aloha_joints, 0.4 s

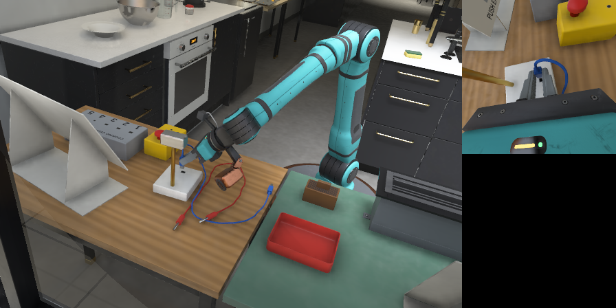R joints 41 11 103 -51 53 -92, 537 -602 79, -15 -70 -70, -98 21 0, 14. Base. Camera 1496 -433 713, -85 -3 -52, -10 99 11
[0.721, 0.184, 1.797, -0.891, 0.926, -1.608, 0.13, 0.000, 0.000, 0.000]

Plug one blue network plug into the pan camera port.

[0.713, 0.192, 1.815, -0.907, 0.914, -1.577, 0.00, 0.000, 0.000, 0.000]
